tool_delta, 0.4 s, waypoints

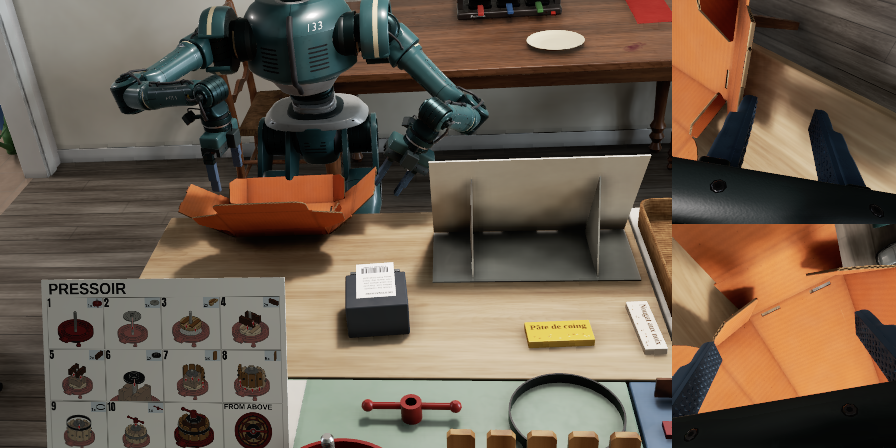R -341 881 1695, 1 100 0, 31 -1 95, 110. L 34 939 1680, -56 83 2, 83 56 -4, 44. Base. Camera 1021, -5 52 85, 100 9 0

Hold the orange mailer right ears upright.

R518495525496502475500 L491505499496502503500 B500500500
